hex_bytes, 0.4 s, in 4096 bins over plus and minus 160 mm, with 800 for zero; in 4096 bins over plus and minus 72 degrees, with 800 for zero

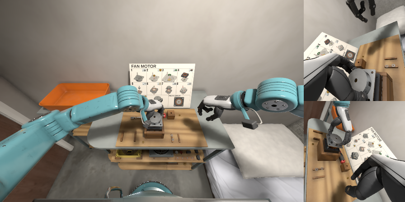R 234 374 257, 0 100 0, -65 0 76, 9, tips 15 29 124, 15 64 125, 7 43 74. L 12 426 285, 0 100 0, -71 0 -70, 58, tips 15 -11 124, 24 -84 125, 6 -85 125. Base. Head 0 47. Camera 575, 0 73 68, 100 0 0

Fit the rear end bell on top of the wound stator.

800800800800800800E7A8008008008008008008008008007FB8018457FB8058008B9800800800800800800800800800800800800800800
